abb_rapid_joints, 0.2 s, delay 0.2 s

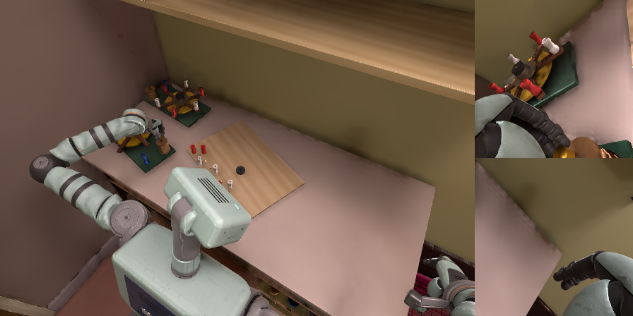R joints -66 89 133 104 155 -123 59, 324 -456 332, 0 0 -100, 100 0 0, 81, tips 13 -10 103, 18 89 104, 3 90 105. L joints 116 123 -95 121 98 -74 69, 475 473 104, -1 2 -100, -93 -36 1, 10, tips 13 -27 104, 20 -50 105, 5 -50 105. Torso joints 112. Base. Camera 25 -220 919, 51 35 -79, 53 -84 -3
T_ROB_R: MoveAbsJ [-65.8,88.6,133.0,103.7,155.3,-123.2,58.7], vmax, fine, tool0;
T_ROB_R: g_MoveTo 80.6;
T_ROB_R: Set_thumb [12.6,-10.3,103.3];
T_ROB_R: Set_index [17.8,89.0,104.3];
T_ROB_R: Set_middle [3.4,89.6,105.3];
T_ROB_L: MoveAbsJ [116.2,122.8,-94.7,120.9,98.3,-74.5,69.4], vmax, fine, tool0;
T_ROB_L: g_MoveTo 9.9;
T_ROB_L: Set_thumb [13.0,-27.4,104.3];
T_ROB_L: Set_index [19.8,-49.8,105.1];
T_ROB_L: Set_middle [4.9,-49.9,105.1];
Set_torso [112.4];
Set_base [0.0,0.0,0.0];

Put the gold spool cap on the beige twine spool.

T_ROB_L: MoveAbsJ [114.9,121.9,-95.4,121.4,96.0,-73.9,70.6], vmax, fine, tool0;
T_ROB_L: g_MoveTo 0.0;
T_ROB_L: Set_thumb [13.7,-38.1,101.0];
T_ROB_L: Set_index [18.9,-44.8,103.5];
T_ROB_L: Set_middle [4.7,-44.6,103.3];
